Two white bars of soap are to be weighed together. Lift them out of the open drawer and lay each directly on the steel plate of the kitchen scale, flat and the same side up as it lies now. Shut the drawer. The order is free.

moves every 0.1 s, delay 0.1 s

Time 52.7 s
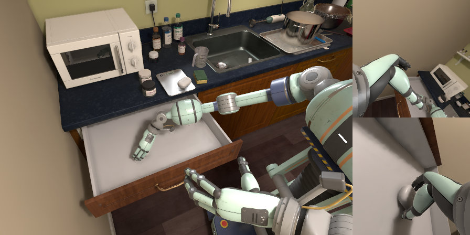C547 R459727398450586514474500403071t515504625i521590626m504589626r488589622e567665422 L524599299478540589597497525096t515512623i521394624m504394625r487393622e598632211

Rt500510500i500489500m500489500r500489500
Rt500510500i500489500m500490500r500490500
Rt500501500i501500500m500499500r500497500
R504498501t500508499i500499499m501499499
Rt501516498i500496499m501498498
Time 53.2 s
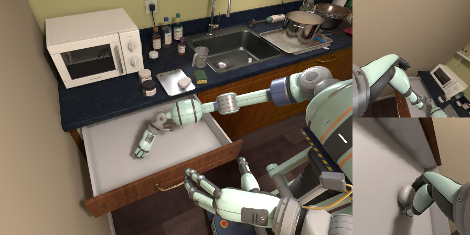C547 R459727398450586514474500403052t515512625i521579626m504578626r488575622e567665422 L524599299478540589597497525096t515512623i521394624m504394625r487393622e598632211

R504498500t501517497i500493499m500496498
Rt501517497i500489499m500492498r500496499
Rm500491499
Rt500515498i500489499
R504496501
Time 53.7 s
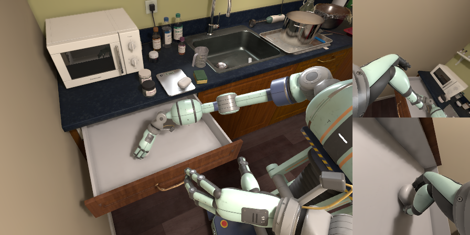C547 R459727398450586514474500403048t516516624i521579625m504578625r488575621e567665421 L524599299478540589597497525096t515512623i521394624m504394625r487393622e598632211

R504490501
R504480502500501501500
R504467505500502501500t499517497
R506458509500504500500
R507452513500508500500e499485518
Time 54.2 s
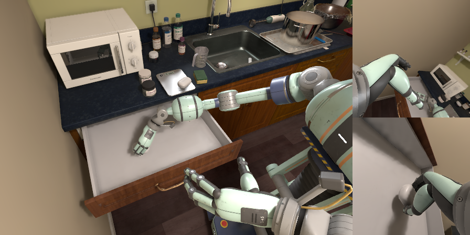C547 R459715400450585515471500404048t515515624i521578625m504577625r488573621e570663429 L524599299478540589597497525096t515512623i521394624m504394625r487393622e598632211

R507450516500513500500
R507453517500516500500
R507458515500518500500
R507463514500519500500
R506465514499519500500
